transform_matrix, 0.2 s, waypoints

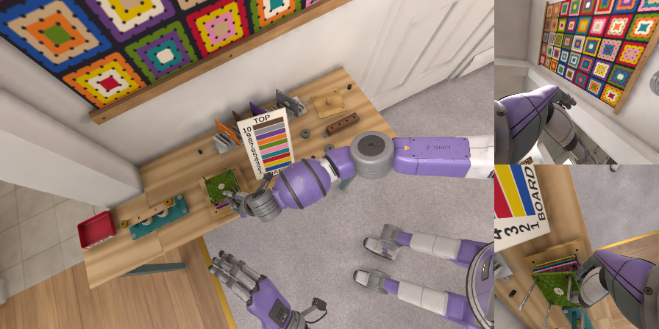R 716 61 91, 96 -3 -29, -28 17 -94, 10, tips 15 34 125, 24 60 125, 7 59 125, -10 42 58. L 556 237 361, 95 -1 -31, -28 42 -87, 96, tips 15 12 123, 21 -106 124, 4 -106 125, -13 -107 122. Base. Camera 454 157 926, 27 -24 -93, -90 -40 -16
right matrix: -0.079 -0.284 0.956 0.716 -0.985 0.169 -0.031 0.061 -0.152 -0.944 -0.293 0.091; gripper: 0.010; thumb: 0.015 0.034 0.125; index: 0.024 0.060 0.125; middle: 0.007 0.059 0.125; ring: -0.010 0.042 0.058
left matrix: -0.139 -0.278 0.950 0.556 -0.909 0.416 -0.011 0.237 -0.393 -0.865 -0.311 0.361; gripper: 0.096; thumb: 0.015 0.012 0.123; index: 0.021 -0.106 0.124; middle: 0.004 -0.106 0.125; ring: -0.013 -0.107 0.122
base: 0.000 0.000 0.000

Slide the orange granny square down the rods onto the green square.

right matrix: -0.079 -0.284 0.956 0.716 -0.985 0.168 -0.031 0.061 -0.152 -0.944 -0.293 0.090; index: 0.024 0.059 0.125
left matrix: -0.129 -0.347 0.929 0.555 -0.963 0.267 -0.034 0.247 -0.236 -0.899 -0.368 0.349
